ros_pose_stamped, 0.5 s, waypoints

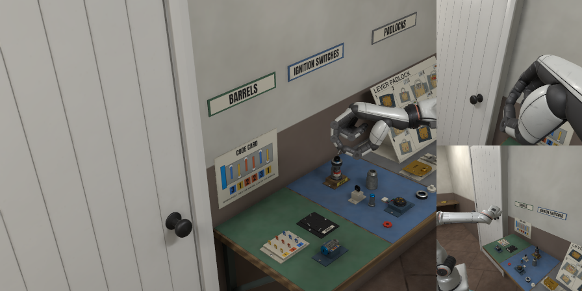R 482 140 387, 14 70 -70, 67 45 59, 0, tips 24 58 154, 26 75 157, 9 62 96, -14 59 85, -30 57 77. Base. Camera -526 939 1144, 79 -36 -49, -45 -89 -8
pose: {position: {x: 0.4816, y: 0.1401, z: 0.3866}, orientation: {x: -0.362, y: -0.848, z: -0.380, w: 0.077}}
gripper: {position: 0.0000}
thumb: {thumb_x: 0.0241, thumb_y: 0.0578, thumb_z: 0.1541}
index: {index_x: 0.0264, index_y: 0.0752, index_z: 0.1568}
middle: {middle_x: 0.0092, middle_y: 0.0619, middle_z: 0.0959}
ring: {ring_x: -0.0137, ring_y: 0.0588, ring_z: 0.0854}
little: {little_x: -0.0300, little_y: 0.0567, little_z: 0.0772}
base: {forward: 0.0000, left: 0.0000, turn_left: 0.000}

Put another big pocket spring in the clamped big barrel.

pose: {position: {x: 0.5055, y: 0.1303, z: 0.2693}, orientation: {x: -0.457, y: -0.845, z: -0.273, w: 0.038}}
gripper: {position: 0.0001}
thumb: {thumb_x: 0.0244, thumb_y: 0.0603, thumb_z: 0.1531}
index: {index_x: 0.0267, index_y: 0.0736, index_z: 0.1555}
middle: {middle_x: 0.0090, middle_y: 0.0619, middle_z: 0.0966}
ring: {ring_x: -0.0139, ring_y: 0.0590, ring_z: 0.0853}
little: {little_x: -0.0295, little_y: 0.0567, little_z: 0.0770}
base: {forward: 0.0001, left: -0.0001, turn_left: 0.000}
